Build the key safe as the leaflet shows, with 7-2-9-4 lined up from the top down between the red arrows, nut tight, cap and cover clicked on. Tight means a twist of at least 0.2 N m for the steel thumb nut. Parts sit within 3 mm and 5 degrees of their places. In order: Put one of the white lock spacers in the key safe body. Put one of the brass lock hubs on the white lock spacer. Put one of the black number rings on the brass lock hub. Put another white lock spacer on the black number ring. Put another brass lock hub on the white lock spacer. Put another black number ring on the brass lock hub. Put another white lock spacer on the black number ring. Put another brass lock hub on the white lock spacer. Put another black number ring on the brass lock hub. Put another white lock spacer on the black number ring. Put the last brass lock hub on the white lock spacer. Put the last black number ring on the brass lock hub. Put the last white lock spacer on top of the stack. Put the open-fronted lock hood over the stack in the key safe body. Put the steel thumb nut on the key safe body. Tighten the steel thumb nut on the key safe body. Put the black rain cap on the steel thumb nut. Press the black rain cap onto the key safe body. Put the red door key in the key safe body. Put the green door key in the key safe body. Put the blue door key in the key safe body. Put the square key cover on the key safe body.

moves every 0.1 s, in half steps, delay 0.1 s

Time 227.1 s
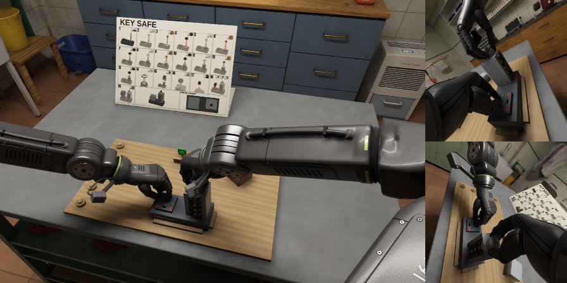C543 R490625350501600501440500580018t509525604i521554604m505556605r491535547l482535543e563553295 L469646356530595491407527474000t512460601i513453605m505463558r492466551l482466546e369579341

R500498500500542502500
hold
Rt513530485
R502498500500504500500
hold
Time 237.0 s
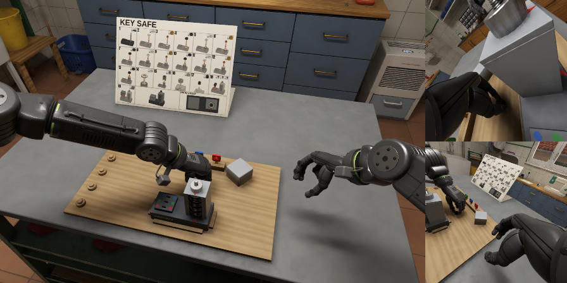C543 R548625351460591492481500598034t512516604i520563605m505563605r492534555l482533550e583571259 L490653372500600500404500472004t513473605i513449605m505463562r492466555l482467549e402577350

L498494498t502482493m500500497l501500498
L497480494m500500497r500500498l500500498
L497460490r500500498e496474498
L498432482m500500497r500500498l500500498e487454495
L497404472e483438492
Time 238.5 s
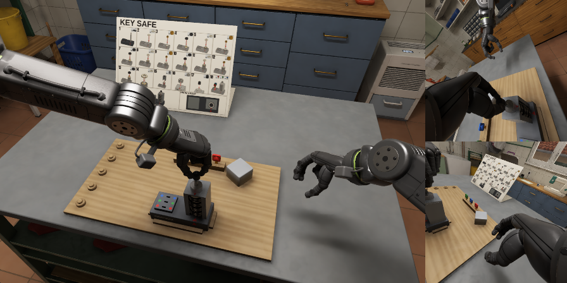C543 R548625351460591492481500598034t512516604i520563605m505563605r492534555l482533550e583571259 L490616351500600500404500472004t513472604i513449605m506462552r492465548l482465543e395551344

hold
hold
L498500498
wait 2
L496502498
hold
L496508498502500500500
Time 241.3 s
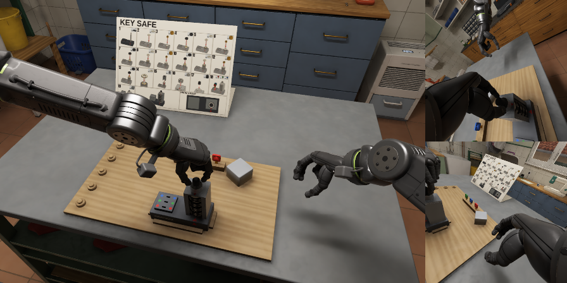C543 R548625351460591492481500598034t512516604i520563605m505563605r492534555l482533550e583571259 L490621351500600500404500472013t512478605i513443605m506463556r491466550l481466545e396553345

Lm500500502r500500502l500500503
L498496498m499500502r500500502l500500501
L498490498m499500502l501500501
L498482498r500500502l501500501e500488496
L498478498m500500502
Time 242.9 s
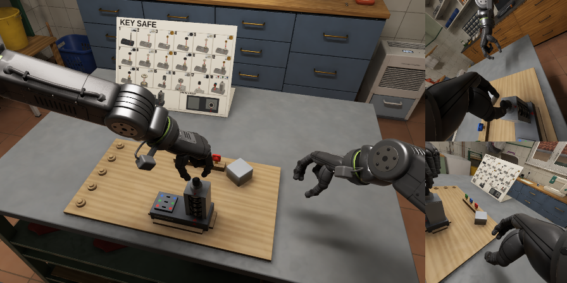C543 R548625351460591492481500598034t512516604i520563605m505563605r492534555l482533550e583571259 L490616351500600500404500472009t512476605i513445606m505463562r491466556l482467549e395551344

Lt500496500i500506500
Lt500496500i500506500
Lt500496500i501506500
Lt500495500i501506500
Lt500495500i501506499
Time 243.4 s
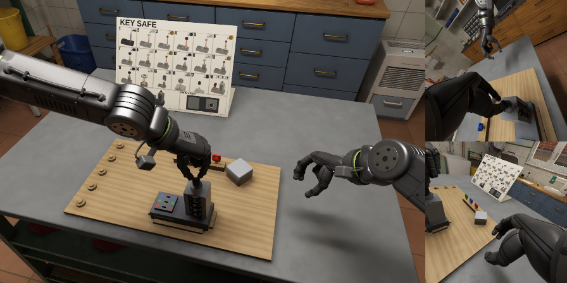C543 R548625351460591492481500598034t512516604i520563605m505563605r492534555l482533550e583571259 L490616351500600500404500472000t513470605i513453606m505463562r491466556l482467549e395551344

Lt500495500
Lt500495500
L498502498t501495498i501505498m500500499r500500499
L498508498i501506498m500500497r500500498l501500499
L498512498t501495498r500500497l501500498
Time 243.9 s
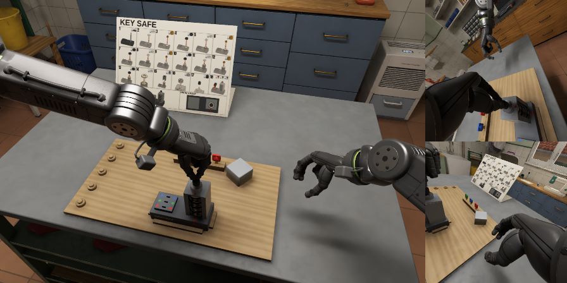C543 R548625351460591492481500598034t512516604i520563605m505563605r492534555l482533550e583571259 L490617351500600500404500472000t513466605i514457605m505463562r491466555l482467549e395551344

L498516498m500500497
L498516498t500493498i501507497r500500498l500500498
L496520498t500492497i501509497m500500498r500499498
Lt501492497m500500498
R498498500 Lr500499498l500499499
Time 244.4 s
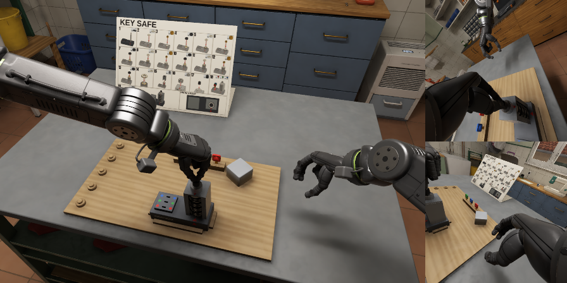C543 R548625351460592492481500598034t512516604i520563605m505563605r492534555l482533550e583571259 L490618351501600500404501472000t512466604i514458605m505463558r491466552l482467547e396552345

hold
hold
L496510498i501507497
L496502498t501497499i500502499m500500501r500500501l500501501
L496496498t501506500i499491501m500500503r500501502l500500501
L498492498t500512500i498483501m500500505r500501503l501502503
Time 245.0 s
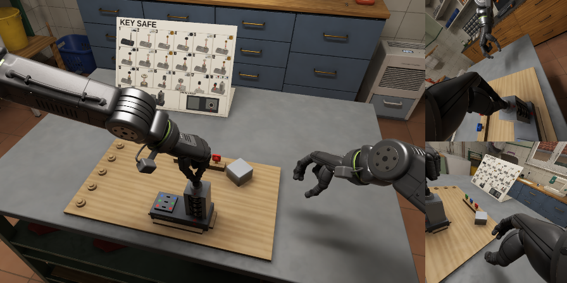C543 R548625351460591492481500598034t512516604i520563605m505563605r492534555l482533550e583571260 L490618351500600500404500472000t512467604i514459605m505463557r491465551l482466546e396552345

Lt500511500i498481501r500501503
L498494498i498481499m500500503
Li500494499r500500502l500500501
L498500498i500500499
L498506498i500503500
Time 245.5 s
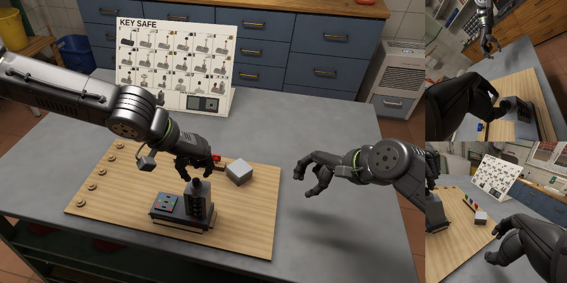C543 R548625351460592492481500598034t512516604i520563605m505563605r492534555l482533550e583571259 L490617351500600500404500472015t512478604i513439605m505463562r492467555l482468549e395552344

L496512498l500500501
L496516498e506504501
L496518498
hold
hold
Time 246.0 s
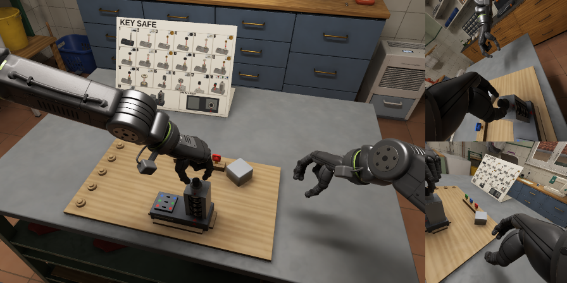C543 R548625351460592492481500598034t512516604i520563605m505563605r492534555l482533550e583571259 L490620351500600500404500472014t512479604i512442605m505463562r492466555l482468550e396552345

hold
L498500498
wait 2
Lt500496500i500505500
hold
Lt500496500i500505500
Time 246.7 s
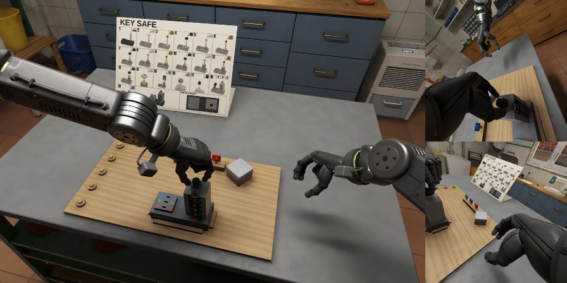C543 R548625351460591492481500598034t512516604i520563605m505563605r492534555l482533550e583571259 L490620351500600500404500472011t512477604i513444605m505463563r492466555l482468550e396552345

Lt500496500i500504500
Lt500498499i500504499m500500499
Lt501497499i501504499m500500498r500500498l500499498
Lt501496499i501504499m500500497
Lr500500498l501500498
Lm500500498r500499498l501500498
Lt500497499
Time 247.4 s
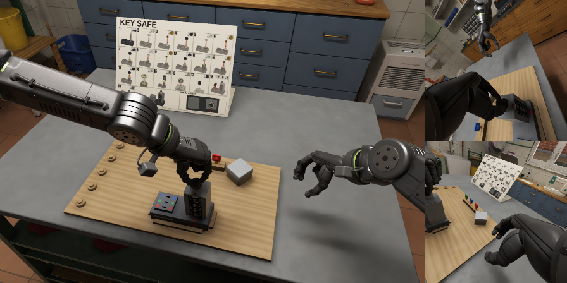C543 R548625351460591492481500598034t512516604i520563605m505563605r492534555l482533550e583571259 L490621351500600500404500472006t513474604i513449605m505463560r492466553l482467548e396552345

L498496496m500500499
L498494498m500500499r500500499
L498492498
L498492498
L498492496
hold
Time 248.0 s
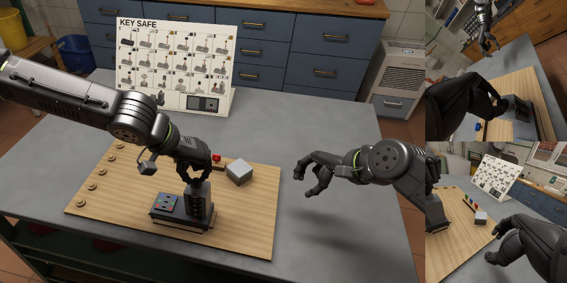C543 R548625351460591492481500598034t512516604i520563605m505563605r492534555l482533550e583571259 L490620351500600500404500472006t513474604i513449605m505463558r492466552l482467547e396552345

hold
Li500503499
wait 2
Lt500499500i500501500
Lt500501500i501500500
Li500499500
Lt500502500i500498500
Lt500503500i499497500
Lt500503500i500497500
Lt500506500i500492500m500500502r500500501l500500501
Li500493500r500500502
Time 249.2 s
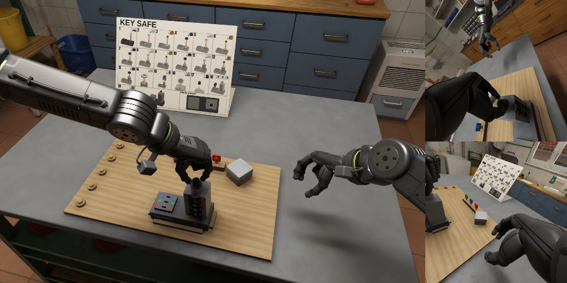C543 R548625351460591492481500598034t512516604i520563605m505563605r492534555l482533550e583571259 L490619350500600500404500472010t512477604i513446605m505463558r492466552l482467547e396552345

Lt500504501m500501503
Li499498500m500500502r500500502l500500501
L498498498m500500502r500500502l500500501
Ll500500501
L498494502502502500500l500500501
L499488506l500500501
